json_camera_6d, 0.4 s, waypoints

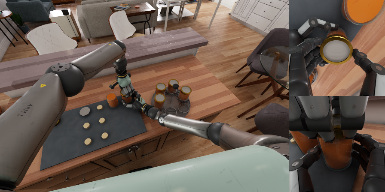R -120 9 844, -78 -42 47, 62 -63 47, 62, tips 0 -40 145, 23 40 146, 0 40 146, -23 40 146. L -127 -32 798, 0 60 80, -69 -58 43, 66, tips 0 41 145, 23 -36 146, 0 -43 147, -23 -36 146. Base. Camera 738, 0 -59 -81
{"right": {"position": [-0.120, 0.009, 0.844], "rotation": [-0.102, -0.657, -0.747, 0.624, -0.628, 0.466], "gripper": 0.062, "thumb": [0.000, -0.040, 0.145], "index": [0.023, 0.040, 0.146], "middle": [0.000, 0.040, 0.146], "ring": [-0.023, 0.040, 0.146]}, "left": {"position": [-0.127, -0.032, 0.798], "rotation": [-0.723, 0.553, -0.414, -0.691, -0.581, 0.430], "gripper": 0.066, "thumb": [0.000, 0.041, 0.145], "index": [0.023, -0.036, 0.146], "middle": [0.000, -0.043, 0.147], "ring": [-0.023, -0.036, 0.146]}, "base": [0.000, 0.000, 0.000]}

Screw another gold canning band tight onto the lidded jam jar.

{"right": {"position": [-0.121, 0.010, 0.844], "rotation": [-0.104, -0.656, -0.747, 0.622, -0.629, 0.466], "gripper": 0.047, "thumb": [0.000, -0.010, 0.137], "index": [0.023, 0.022, 0.144], "middle": [0.000, 0.022, 0.144], "ring": [-0.023, 0.022, 0.144]}, "left": {"position": [-0.128, -0.031, 0.798], "rotation": [-0.987, -0.134, 0.091, 0.162, -0.792, 0.589], "gripper": 0.052, "thumb": [0.000, 0.022, 0.142], "index": [0.023, -0.028, 0.145], "middle": [0.000, -0.029, 0.145], "ring": [-0.023, -0.029, 0.145]}, "base": [0.000, 0.000, 0.000]}
